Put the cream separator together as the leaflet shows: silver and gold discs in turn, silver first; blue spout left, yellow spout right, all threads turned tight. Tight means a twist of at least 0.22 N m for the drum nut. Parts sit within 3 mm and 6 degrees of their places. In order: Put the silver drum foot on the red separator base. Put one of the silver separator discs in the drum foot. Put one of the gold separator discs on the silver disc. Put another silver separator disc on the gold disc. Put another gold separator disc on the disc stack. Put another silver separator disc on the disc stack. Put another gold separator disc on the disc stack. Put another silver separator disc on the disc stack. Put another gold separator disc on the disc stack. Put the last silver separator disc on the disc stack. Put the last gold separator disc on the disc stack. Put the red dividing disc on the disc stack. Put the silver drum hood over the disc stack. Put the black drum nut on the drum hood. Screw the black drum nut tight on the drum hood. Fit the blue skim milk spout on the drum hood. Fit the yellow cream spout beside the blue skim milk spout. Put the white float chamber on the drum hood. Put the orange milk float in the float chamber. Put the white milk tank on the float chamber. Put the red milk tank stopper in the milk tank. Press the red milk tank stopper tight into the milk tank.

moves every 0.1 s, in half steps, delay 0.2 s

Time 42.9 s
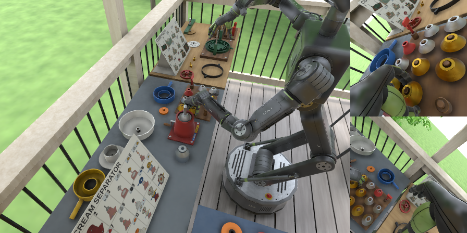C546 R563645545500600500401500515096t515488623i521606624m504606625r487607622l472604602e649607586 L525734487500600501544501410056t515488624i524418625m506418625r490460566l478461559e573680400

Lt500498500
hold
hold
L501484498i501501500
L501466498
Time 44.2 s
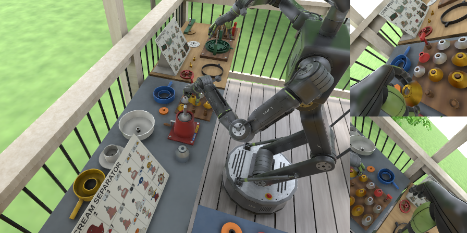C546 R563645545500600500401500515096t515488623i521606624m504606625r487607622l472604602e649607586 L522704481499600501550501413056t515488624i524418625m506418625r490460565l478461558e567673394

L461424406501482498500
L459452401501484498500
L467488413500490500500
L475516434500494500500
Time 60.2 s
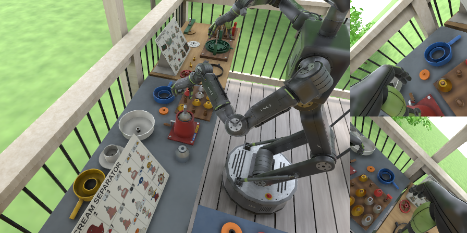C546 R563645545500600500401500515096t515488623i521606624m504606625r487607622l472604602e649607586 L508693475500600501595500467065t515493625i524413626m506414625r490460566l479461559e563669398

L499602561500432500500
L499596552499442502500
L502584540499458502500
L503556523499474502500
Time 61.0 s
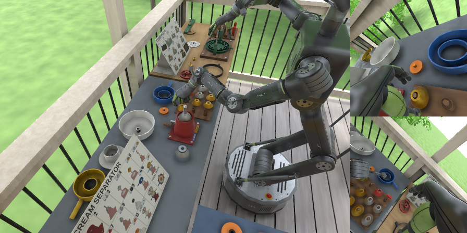C546 R563645546500600500401500515096t515488623i521606624m504606625r487607622l472604602e649607586 L508724494499600499594501534065t515493625i524413626m506414625r490460566l479461559e572674436

hold
hold
hold
hold
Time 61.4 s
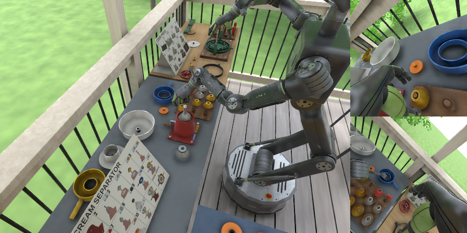C546 R563645545500600500401500515096t515488623i521606624m504606625r487607622l472604602e649607586 L508724493499600499594501534065t515493625i524413626m506414625r490460566l479461559e572674435

L502518496
L502536495503500499500
L504542495
L502536496
L503526499
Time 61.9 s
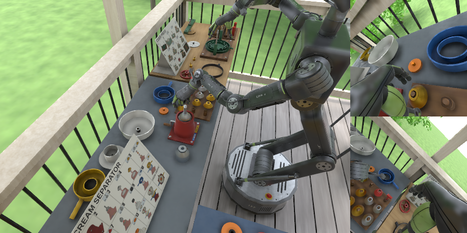C546 R563645545500600500401500515096t515488623i521606624m504606625r487607622l472604602e649607586 L508728493499600500594501533065t515493625i524413626m506414625r490460566l479461559e573675436

L501514498
L501504498
hold
hold
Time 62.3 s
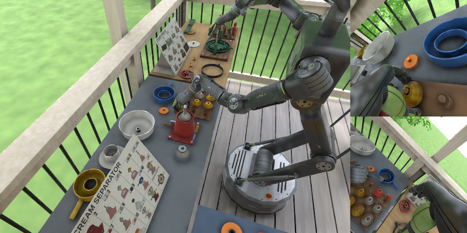C546 R563645546500600500401500515096t515488623i521606624m504606625r487607622l472604602e649607586 L508734493499600500594500533065t515493625i524413626m506414625r490460566l479461559e574675437

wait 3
L502496496
hold
L502498496
hold
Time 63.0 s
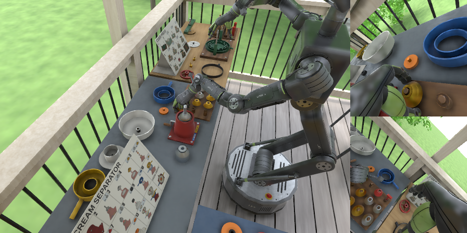C546 R563645545500600500401500515096t515488623i521606624m504606625r487607622l472604602e649607586 L508734493499600500594500533065t515493625i524413626m506414625r490460566l479461559e574675437

hold
Lt500496500i500504500m500505500
hold
Lt500496500i500504500m500505500
Lt500496500i500504500m500504500
Lt500496500i500504500
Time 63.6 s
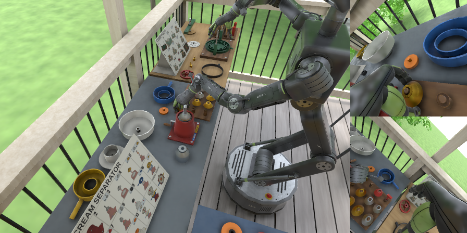C546 R563645545500600500401500515096t515488623i521606624m504606625r487607622l472604602e649607586 L508734493499600500594500534058t515490625i524416626m506418625r490460566l479461559e574675437

Lt500500499i499500500m500501500
Li500499500
Lr500499499l500500499
Lt500498501i500501500m500501500
Lt500498501
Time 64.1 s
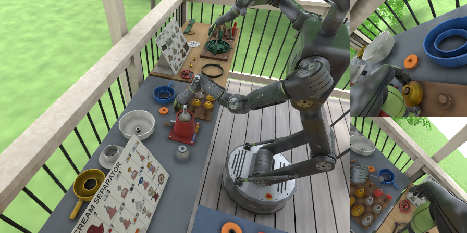C546 R563645545500600500401500515096t515488623i521606624m504606625r487607622l472604602e649607586 L508734493499600500594500533055t515489624i523418626m506420625r490460566l479461559e574675437

hold
L501490498
L501474498
L502460496
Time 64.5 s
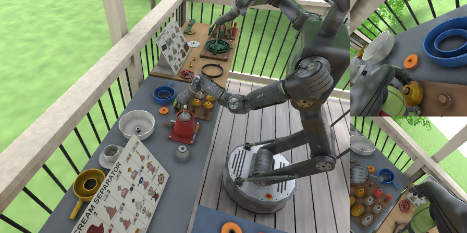C546 R563645545500600500401500515096t515488623i521606624m504606625r487607622l472604602e649607586 L508734493499600500594500533055t515489625i524418626m506420625r490459565l478461558e574675437

L502452496
L501442492500506500500e482492481
L502428481500518500500
L502414466498532499500
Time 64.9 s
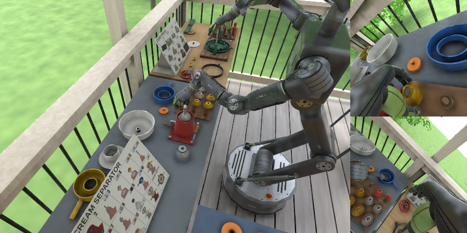C546 R563645545500600500401500515096t515488623i521606624m504606625r487607622l472604602e649607586 L508727493499600501594500533055t515489625i524418626m506420625r490459565l478461558e573675435

L503402453498548499500
L502400446500558500500
L504406443501560498500
L504412438501562498500e472468402
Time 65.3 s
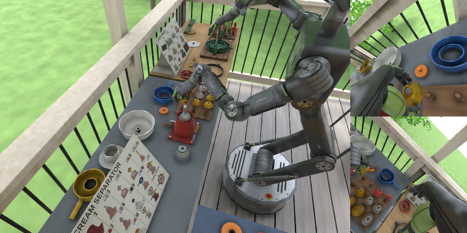C546 R563645546500600500401500515096t515488623i521606624m504606625r487607622l472604602e649607586 L508709487499600500599501511055t515489625i524418626m506420625r490459565l478461558e568675422

L503416435500564500500
L504426427500562500500
L504434417501560498500
L504454412501552498500
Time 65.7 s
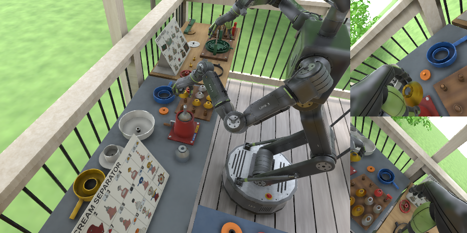C546 R563645545500600500401500515096t515488623i521606624m504606625r487607622l472604602e649607586 L509690474499600500594501466055t515489625i524418626m506420625r490459565l478461558e562669400

L504482418503542499500
L503510435503530499500
L501528459500520500500
L501540478500512500500
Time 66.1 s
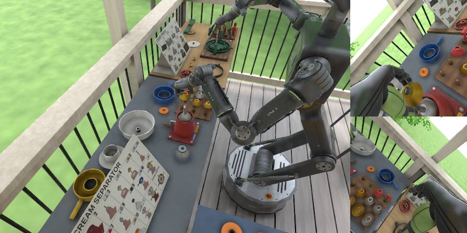C546 R563645545500600500401500515096t515488623i521606624m504606625r487607622l472604602e649607586 L510681457499600500573501432055t515489625i524418626m506420625r490459565l478461558e564662380

L501546492
L503538497
L503518499
hold
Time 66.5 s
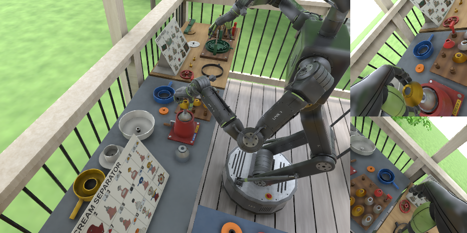C546 R563645545500600500401500515096t515488623i521606624m504606625r487607622l472604602e649607586 L510689451499600501566501425055t515489625i524418626m506420625r490459565l478461558e568663374

hold
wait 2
L502498501
L504498502
hold
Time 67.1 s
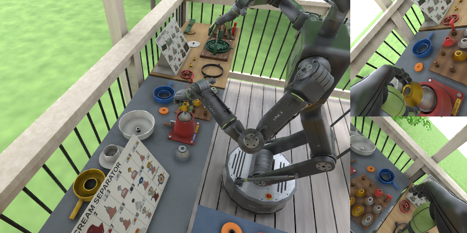C546 R563645545500600500401500515096t515488623i521606624m504606625r487607622l472604602e649607586 L510692451499600501566501425055t515489625i524418626m506420625r490459565l478461558e569664373

L502498501
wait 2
L501500498
L501504498
L501510498
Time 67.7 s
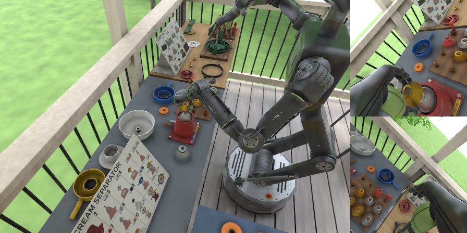C546 R563645545500600500401500515096t515488623i521606624m504606625r487607622l472604602e649607586 L510692451499600501566501425055t515489625i524418626m506420625r490459565l478461558e569664374

L501512498
L503514499
L503518499
L503528499
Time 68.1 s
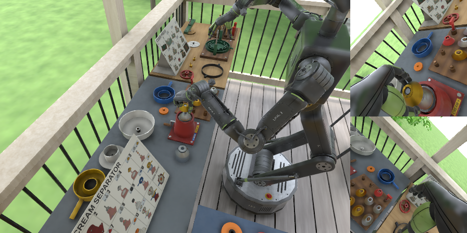C546 R563645545500600500401500515096t515488623i521606624m504606625r487607622l472604602e649607586 L509694451500600501566501425055t515489625i524418626m506420625r490459565l478461558e569665374

L502534501
L502532501
L503524499
L503512499
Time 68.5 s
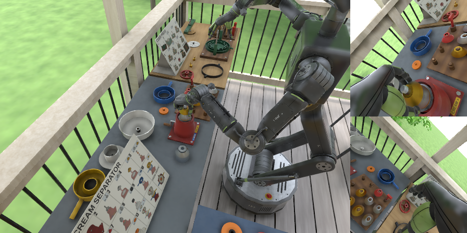C546 R563645545500600500401500515096t515488623i521606624m504606625r487607622l472604602e649607586 L510700451500600501566501425055t515489625i524418626m506420625r490459565l478461558e571667374

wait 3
Lt500499500
Lt500501500i500499500m500499500
Lt500504500i500496500m500496500
Lt500505500i500495500m500495500
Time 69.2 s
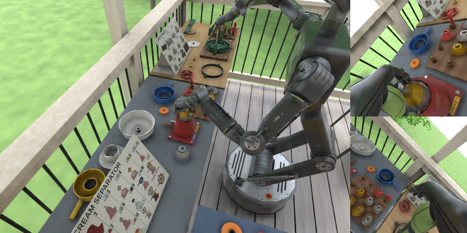C546 R563645545500600500401500515096t515488623i521606624m504606625r487607622l472604602e649607586 L510704451499600501566501425055t515489625i524418626m506420625r490459565l478461558e572668374

Lt500503500m500494500
Lr500500501l500500501
hold
L503494499
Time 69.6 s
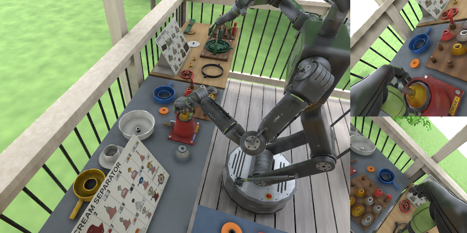C546 R563645545500600500401500515096t515488623i521606624m504606625r487607622l472604602e649607586 L510704451499600501566501425064t515493625i524414626m506415625r490459565l478461558e572668374

L502468501
L500436500
L500412500
L505408504
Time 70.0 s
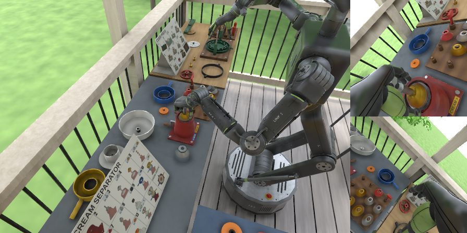C546 R563645545500600500401500515096t515488623i521606624m504606625r487607622l472604602e649607586 L510701451499600501566501425065t515493625i524413626m506413625r490459566l478461559e571667374

L515442531498504499500
L527486562498506499500
L538522591500510500500
L545538610500514500500
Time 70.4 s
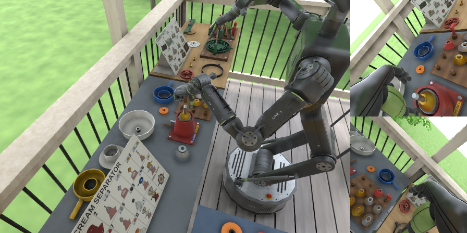C546 R563644545500600500401500515096t515488623i521606624m504606625r487607622l472604602e649607586 L511685453499600500566501424065t515493625i524413626m506413625r490459566l478461559e566662376

L547546615500518500500
L549550616502520501500
L549554612502520501500
L547556611502520501500
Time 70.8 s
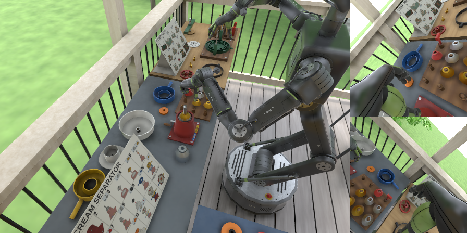C546 R563645545500600500401500515096t515488623i521606624m504606625r487607622l472604602e649607586 L519693476500600500558500418065t515493625i524413626m506413625r490459566l478461559e564668391

L546558608502520501500
L546564608499518502500
L542568602499516502500
L539568594502514501500
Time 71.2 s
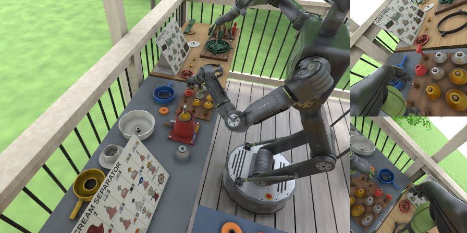C546 R563645545500600500401500515096t515488623i521606624m504606625r487607622l472604602e649607586 L529705500500600500544500410065t515493625i524413626m506413625r490459566l478461559e566674409

L531562569502510501500
L517550540502506501500
L507530514
L502510501
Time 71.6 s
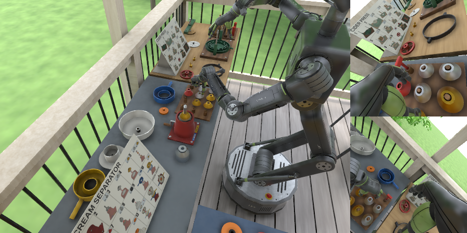C546 R563645546500600500401500515096t515488623i521606624m504606625r487607622l472604602e649607586 L537720521500600500535500406065t515493625i524413626m506413625r490459566l478461559e570676427

L501498498502500501500
hold
L501500498
L499514497
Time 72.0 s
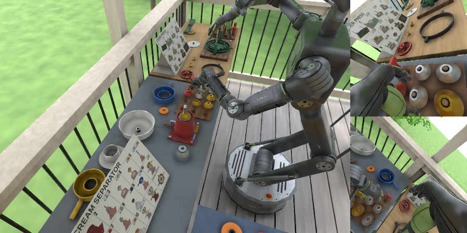C546 R563645545500600500401500515096t515488623i521606624m504606625r487607622l472604602e649607586 L538724523500600500534500406065t515493625i524413626m506413625r490459566l478461559e572677429

L495530496502500501500
L497538497
L499536497
L501524498
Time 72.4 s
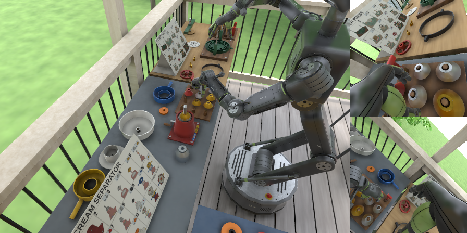C546 R563645546500600500401500515096t515488623i521606624m504606625r487607622l472604602e649607586 L537728523500600501534501406065t515493625i524413626m506413625r490459566l478461559e573677429

L501512498
hold
hold
hold
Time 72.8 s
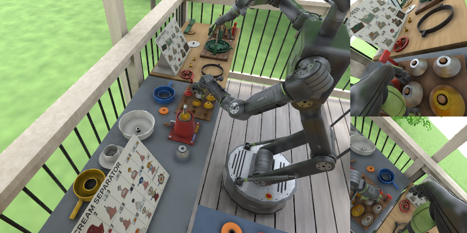C546 R563645545500600500401500515096t515488623i521606624m504606625r487607622l472604602e649607586 L537734523499600501534501406065t515493625i524413626m506413625r490459566l478461559e574678430

hold
hold
L500498496
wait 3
Lt500496500i500504500m500505500
hold
Li500504500m500505500
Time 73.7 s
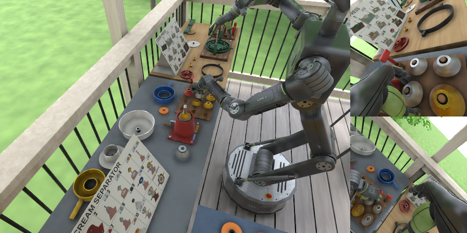C546 R563645545500600500401500515096t515488623i521606624m504606625r487607622l472604602e649607586 L537734523499600501534501406065t515493625i524413626m506413625r490459566l478461559e574678430

Lt500496500i500504500m500505500
Li500504500
Lt500501500
Lt500500499i500499500m500499500
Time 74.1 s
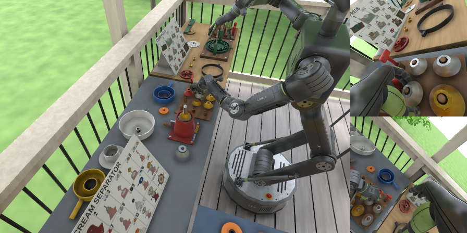C546 R563645545500600500401500515096t515488623i521606624m504606625r487607622l472604602e649607586 L537734523499600501534501406055t515489625i524418626m506420625r490459566l478461559e574678430

Lm500499500r500500499l501500499
Lt500497500i500499500m500501500
Li500501500
hold
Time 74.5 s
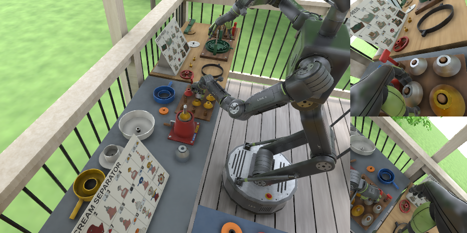C546 R563645545500600500401500515096t515488623i521606624m504606625r487607622l472604602e649607586 L537734523499600501534501406056t515489624i524418626m506419625r490459565l479461559e574678430

hold
L501482498
L501464498
L501452498
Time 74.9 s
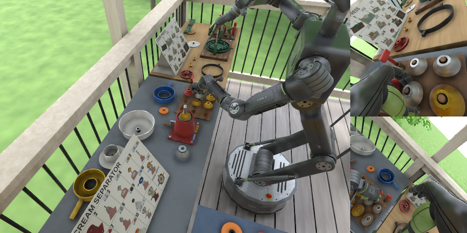C546 R563645545500600500401500515096t515488623i521606624m504606625r487607622l472604602e649607586 L537734523499600501534501406055t515489625i524418626m506420626r490459565l479461558e574678430

L501446494
L498428486500498500500e476482485
L492410474500494500500
L482402452500490500500
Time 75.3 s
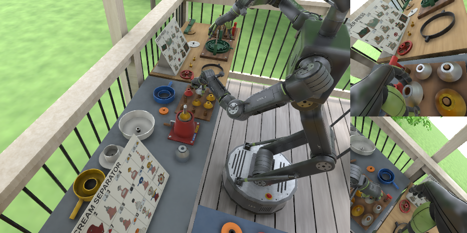C546 R563645545500600500401500515096t515488623i521606624m504606625r487607622l472604602e649607586 L537723522499600501534501406055t515489625i524418626m506420626r490459565l479461558e572677428

L476406432499488497500
L470414416499486497500
L465426406500484500500
L462438398500484500500
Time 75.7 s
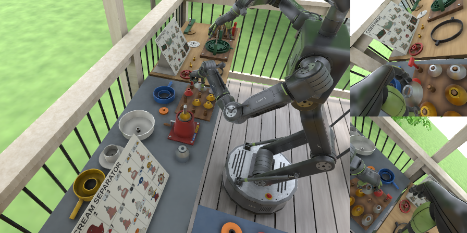C546 R563645545500600500401500515096t515488623i521606624m504606625r487607622l472604602e649607586 L533703511499600501541501409055t515489625i524418626m506420626r490459565l479461558e566673420

L461446395499484497500
L459452392499484497500
L459458390498484499500
L458466387500484500500
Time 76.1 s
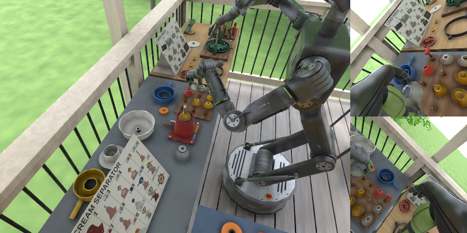C546 R563645545500600500401500515096t515488623i521606624m504606625r487607622l472604602e649607586 L524690489499600501552501415055t515489625i524418626m506420626r490459565l479461558e563670404

L458474387500486500500
L459484390498488499500
L461494397498488499500
L473510424500492500500
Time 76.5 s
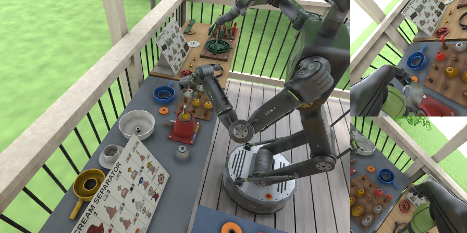C546 R563645545500600500401500515096t515488623i521606624m504606625r487607622l472604602e649607586 L515683465499600501561501421055t515489625i524418626m506420626r490459565l479461558e563665386

L484522453500496500500
L492536479
L498542495
L502528501
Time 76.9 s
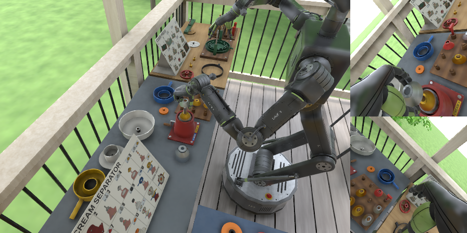C546 R563645545500600500401500515096t515488623i521606624m504606625r487607622l472604602e649607586 L509687451500600501565501424055t515489625i524418626m506420626r490459565l479461558e567663375

hold
hold
hold
hold
L504498502
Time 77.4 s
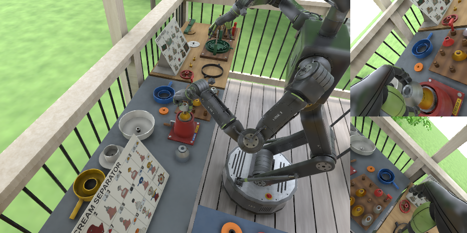C546 R563645545500600500401500515096t515488623i521606624m504606625r487607622l472604602e649607586 L509692451500600501565501424055t515489625i524418626m506420626r490459565l479461558e569665374

hold
L504498502
hold
hold
hold
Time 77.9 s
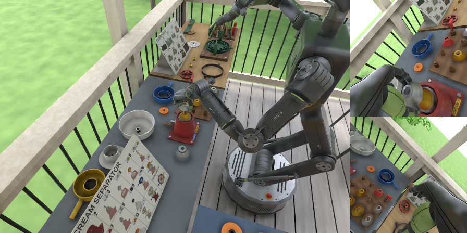C546 R563645545500600500401500515096t515488623i521606624m504606625r487607622l472604602e649607586 L509692451500600501565501424055t515489625i524418626m506420626r490459565l479461558e569665375

L501500498
L501506498
L503510499
L503512499
L503514499
L503518499
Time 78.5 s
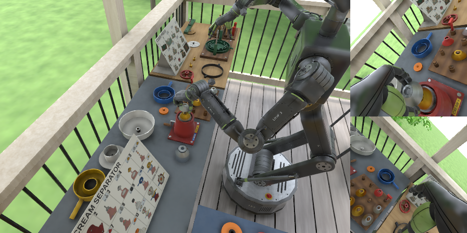C546 R563645545500600500401500515096t515488623i521606624m504606625r487607622l472604602e649607586 L509693451500600501565501424055t515489625i524418626m506420626r490459565l479461558e569665374

L502526501
L503536499
L503534499
L501524498
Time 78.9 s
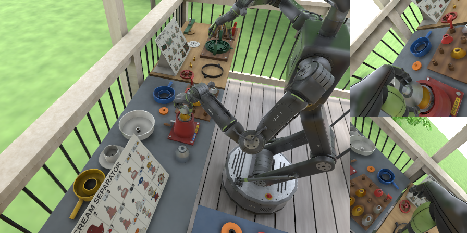C546 R563645545500600500401500515096t515488623i521606624m504606625r487607622l472604602e649607586 L510698451500600501565501424055t515489625i524418626m506420626r490459565l479461558e571667374

L501512498
hold
hold
L502496501
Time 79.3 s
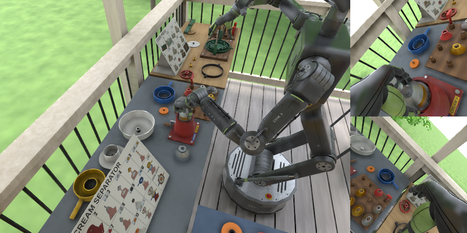C546 R563645545500600500401500515096t515488623i521606624m504606625r487607622l472604602e649607586 L509704451500600501565501424055t515489625i524418626m506420626r490459565l479461558e572669375

Lt500499500m500501500
Lm500501500
Lt500501500i500499500m500499500
Lt500503500i500496500m500496500
Lt500505500i500495500m500495500
Lt500503500m500494500
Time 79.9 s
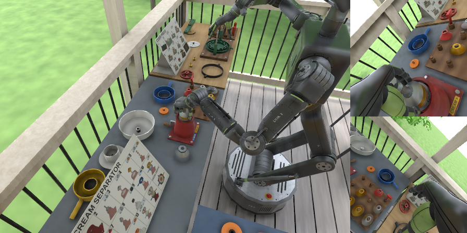C546 R563645545500600500401500515096t515488623i521606624m504606625r487607622l472604602e649607586 L509704451500600501565501424055t515489625i524418626m506420626r490459565l479461558e572669375

Lr500500501l500500501
hold
L503494499
L503468499
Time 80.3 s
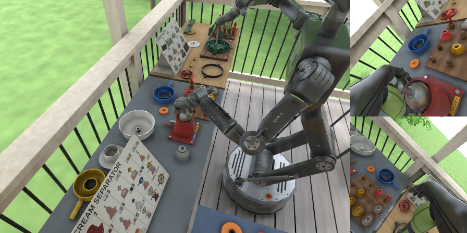C546 R563645545500600500401500515096t515488623i521606624m504606625r487607622l472604602e649607586 L509704451500600501565501424064t515493625i524414626m506414626r490459565l479461559e572669375

L501436498
L501412498
L504406502
L508426512
